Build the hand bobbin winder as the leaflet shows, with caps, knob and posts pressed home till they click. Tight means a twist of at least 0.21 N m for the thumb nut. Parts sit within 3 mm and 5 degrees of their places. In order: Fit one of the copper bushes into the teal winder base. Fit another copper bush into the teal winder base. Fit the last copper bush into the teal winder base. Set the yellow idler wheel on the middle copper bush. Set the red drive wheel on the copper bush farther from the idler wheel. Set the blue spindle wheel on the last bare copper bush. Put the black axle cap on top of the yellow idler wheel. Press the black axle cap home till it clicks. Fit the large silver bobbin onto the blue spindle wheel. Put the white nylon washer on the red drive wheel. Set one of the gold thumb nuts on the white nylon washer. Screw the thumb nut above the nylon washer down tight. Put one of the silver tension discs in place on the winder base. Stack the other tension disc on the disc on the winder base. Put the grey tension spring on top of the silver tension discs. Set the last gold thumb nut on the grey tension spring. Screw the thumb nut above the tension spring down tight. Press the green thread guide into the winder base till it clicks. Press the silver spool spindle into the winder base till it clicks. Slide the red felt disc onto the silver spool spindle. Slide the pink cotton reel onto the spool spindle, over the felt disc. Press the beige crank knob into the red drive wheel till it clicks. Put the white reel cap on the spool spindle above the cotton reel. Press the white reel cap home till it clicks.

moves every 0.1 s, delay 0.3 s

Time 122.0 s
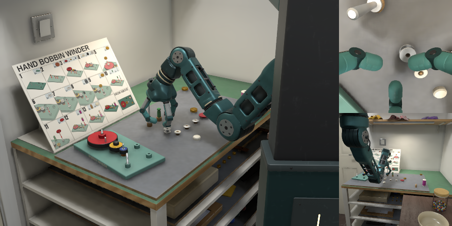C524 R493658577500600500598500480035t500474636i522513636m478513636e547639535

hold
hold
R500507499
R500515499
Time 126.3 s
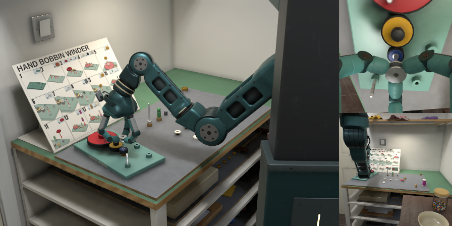C524 R462650532501600500596499530019t500483635i516509636m485509636e528633520

R500502501499500499500i496496497m504497497
R500504501i496496497m504497497
R499505501i496496497m504497497
R500506500i496496497m504497497
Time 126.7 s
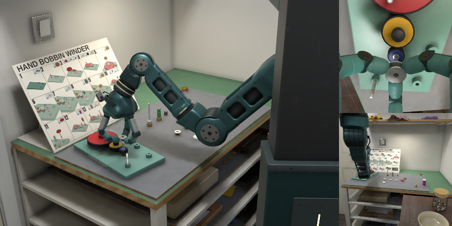C524 R462650532501600500595499530019t500483635i516509636m485509636e528633520

R500505500i496496497m504497497
R501505500i496496497m504497497
R501505500i496496497m504497497
R500504500i496496498m504497498
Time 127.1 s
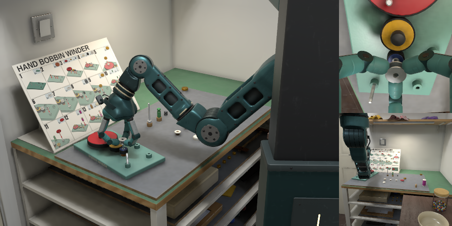C524 R462652532501600499595499530019t500483635i516509636m485509636e528633520

R500504500i497496498m504497498
R500505500i497496497m504497497
R500505500i497496497m504496497
R500504500i497496497m504496497
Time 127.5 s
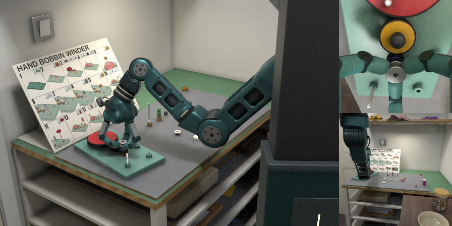C524 R462654532501600499596499530019t500483635i516509636m485509636e529634520

R500504500i497496498m504496497
R500504500i497496498m504496497
Ri497496498m504496497
Ri496496498m504496498
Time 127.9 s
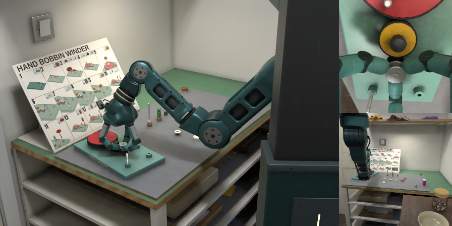C524 R462657532501600499596499530019t500483635i516509635m485509636e530635519

Ri497496498m503496498
Ri497496498m503496498
Ri497496497m504496497
Ri497496497m504496497
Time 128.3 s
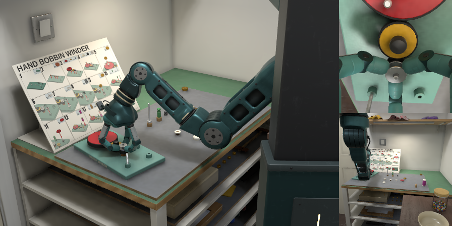C524 R462657532501600499596499530019t500483635i516509636m485509636e531635519

Ri497496497m503496497
Ri497496498m503496497
Ri497496498m503497498
Rt500501500i499498499m501498499
Rt500499500i501500500m500500501
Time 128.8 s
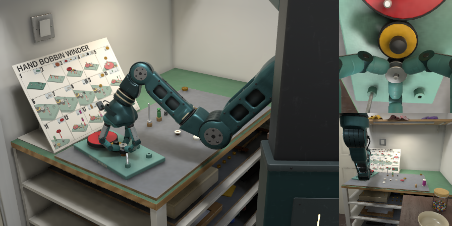C524 R462657532501600499596499530019t500483635i516509635m485509635e531635519

Rm499500500
Rt500498500i502501500m499501500
Rt500497500i502501500m498501500
Rt500496500i504502500m496502500
Rt500494500i504502500m494503500
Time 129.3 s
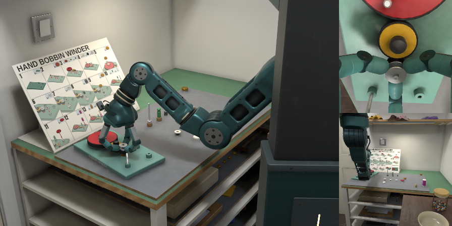C524 R462657532501600499596499530021t500481635i517510635m484509635e531635519

Rt500495501i503502501m495503501
Ri502501501
hold
hold
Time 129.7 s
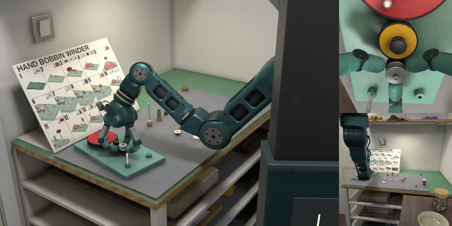C524 R462657532501600499596499530032t500476636i521512636m479512636e531635519

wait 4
R500499500
R500492500
R501481501
R505475508500503500500
R511474518500508500500
